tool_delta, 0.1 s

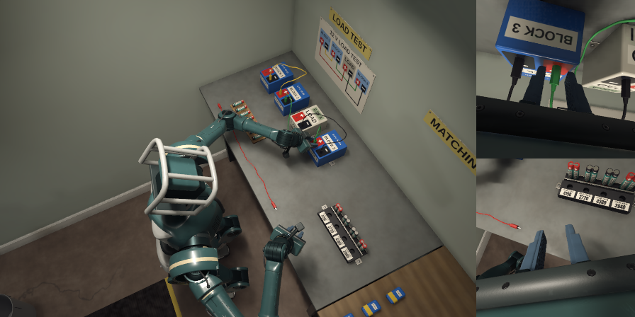R 106 1250 390, 39 75 53, 81 0 -59, 30. L 228 1364 849, 66 68 30, -40 -1 91, 30. Base. Camera 1471, -8 87 49, 100 9 0

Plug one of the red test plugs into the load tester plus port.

R500500500 L498501482501499499500 B500500500
